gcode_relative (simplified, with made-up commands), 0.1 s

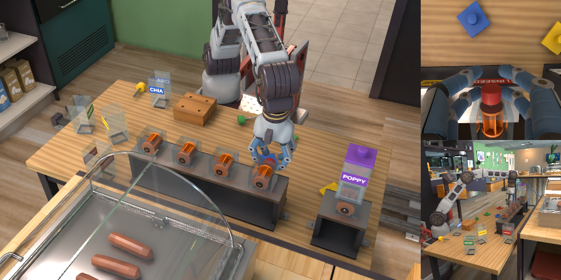R 792 420 129, -10 -2 -100, -12 99 -1, 22, tips 18 -19 147, 18 19 147, -18 21 147, -18 -20 147. Base. Camera 1538 699 865, -65 -40 -65, -52 86 -1

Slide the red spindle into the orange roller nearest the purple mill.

G91 G1 X1.1 Y0.5 Z0.2 A0.0 B0.0 C0.0 S21.6
